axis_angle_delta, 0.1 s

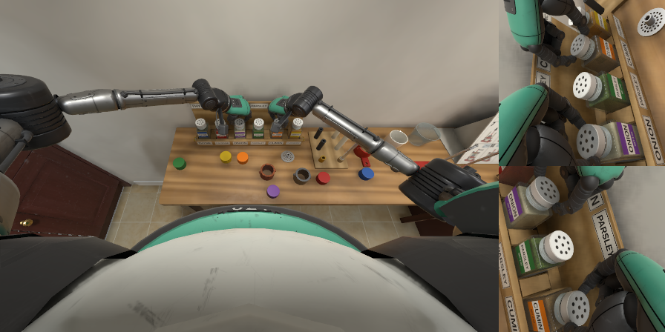R 518 -116 919, 16 -21 -97, 76 65 -1, 22, tips 14 21 124, 15 72 125, 6 45 66, -10 42 59, -21 41 53. L 519 38 921, 27 11 -96, -34 94 1, 22, tips 15 -21 125, 15 -71 126, 6 -45 65, -10 -42 58, -22 -41 52. Base. Head 0 63. Camera 68 0 1434, 44 0 -90, 0 -100 0

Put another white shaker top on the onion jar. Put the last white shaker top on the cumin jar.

right position: 0.1 0.0 -0.1; gripper: 0.7; thumb: 0.0 0.6 -0.1; index: 0.1 -0.5 -0.1; middle: 0.0 0.0 0.0; ring: 0.0 0.0 -0.1; little: 0.0 0.0 0.0
left position: 0.1 0.0 -0.1; rotation: 0.74 0.66 0.08 0.1; gripper: 0.7; thumb: 0.0 -1.0 -0.2; index: 0.1 1.0 -0.2; middle: 0.0 0.0 0.0; ring: 0.0 0.0 0.0; little: 0.0 0.0 0.0
base: 0.0 0.0 0.0
